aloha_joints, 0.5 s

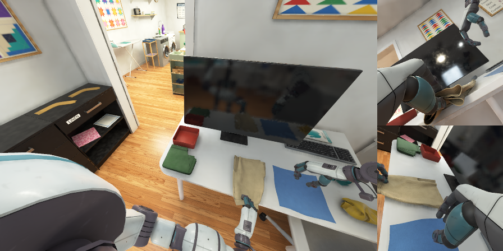R joints 41 63 -47 93 95 -55 -48, 614 -383 430, -1 0 -100, 50 87 0, 29, tips 21 33 153, 30 83 154, 6 83 154. L joints 19 10 -83 87 -82 -88 101, 440 -153 304, 85 10 -52, -52 -6 -85, 0, tips 22 -47 154, 30 -66 156, 5 -63 154. Torso joints 569. Base. Head 25 43. Camera 101 35 1080, 66 31 -68, 43 -90 0
[0.329, 0.172, -1.448, 1.517, -1.436, -1.537, 1.762, 0.00, 0.022, -0.047, 0.154, 0.030, -0.066, 0.156, 0.005, -0.063, 0.154, 0.721, 1.103, -0.821, 1.617, 1.656, -0.964, -0.841, 0.25, 0.021, 0.033, 0.153, 0.030, 0.083, 0.154, 0.006, 0.083, 0.154, 0.569, 0.000, 0.000, 0.000, 0.442, 0.747]

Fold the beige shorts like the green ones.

[0.311, 0.193, -1.355, 1.766, -1.203, -1.500, 1.515, 0.00, 0.026, -0.084, 0.137, 0.028, -0.040, 0.143, 0.007, -0.053, 0.149, 0.722, 1.103, -0.821, 1.617, 1.656, -0.965, -0.841, 0.25, 0.021, 0.033, 0.153, 0.030, 0.084, 0.154, 0.006, 0.084, 0.154, 0.569, 0.000, 0.000, 0.000, 0.442, 0.747]
